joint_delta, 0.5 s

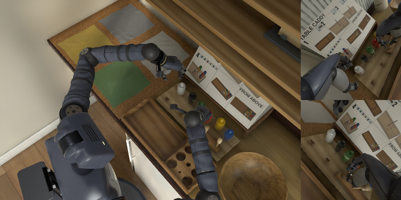R joints 80 12 -78 89 -127 74 -134, 576 80 91, 0 0 -100, 87 50 0, 11, tips 15 33 124, 24 59 125, 6 60 125, -10 40 60, -21 39 55. L joints 76 62 -56 107 73 -79 26, 557 288 182, 0 0 -100, -97 26 0, 55, tips 15 -12 124, 21 -81 125, 4 -81 125, -13 -82 122, -27 -84 109. Torso joints 699. Base. Camera 113 -374 1332, 22 45 -87, 90 -44 0

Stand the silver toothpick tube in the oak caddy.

R511498506500510509499489t502517494i498492497m500491496r500501497l500501497 L500500500500500500500501t500500500i500500500m500500500r500501500l500501500
